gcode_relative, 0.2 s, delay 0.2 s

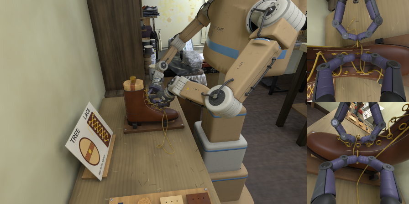R 398 -55 111, 17 94 -31, 87 0 50, 0, tips 0 -8 131, 0 7 132. L 391 -17 121, 43 -54 -72, -86 0 -51, 11, tips 0 14 130, 0 -14 131. Base. Camera 447 828 642, -4 -86 -51, -100 8 -5

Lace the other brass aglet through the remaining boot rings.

T1 G91 G1 X-0.6 Y0.4 Z0.7
T2 G91 G1 X0.4 Y0.3 Z-0.3 A0.0 B0.0 C0.0 S11.6
